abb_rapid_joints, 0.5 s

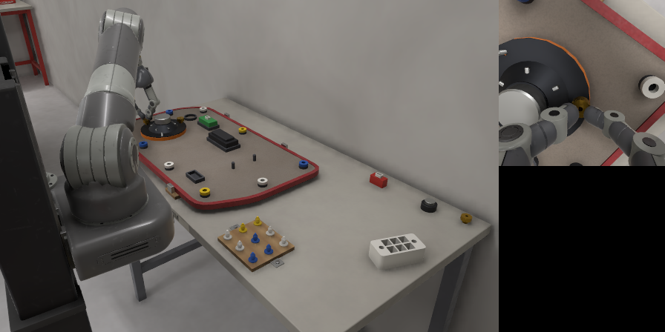R joints -63 62 17 47 -46 90 -77, 340 677 943, 6 -7 -100, -59 80 -9, 5, tips 0 -16 176, 30 124 157, 0 12 177, -30 125 157. Torso joints 762. Base. Camera -55 -757 1516, 44 76 -48, 86 -51 -2
MoveAbsJ [-62.6,61.8,16.6,46.8,-46.2,90.4,-77.1], vmax, fine, tool0;
g_MoveTo 4.8;
Set_thumb [0.0,-15.7,176.0];
Set_index [30.3,124.1,157.3];
Set_middle [0.0,12.4,177.2];
Set_ring [-30.3,124.8,156.7];
Set_torso [762.0];
Set_base [0.0,0.0,0.0];

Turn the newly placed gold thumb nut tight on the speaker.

MoveAbsJ [-65.2,62.3,10.1,45.7,-40.9,90.8,-21.0], vmax, fine, tool0;
g_MoveTo 5.0;
Set_thumb [0.0,-15.6,176.1];
Set_index [30.3,125.1,156.3];
Set_middle [0.0,12.7,179.0];
Set_ring [-30.3,125.0,156.5];
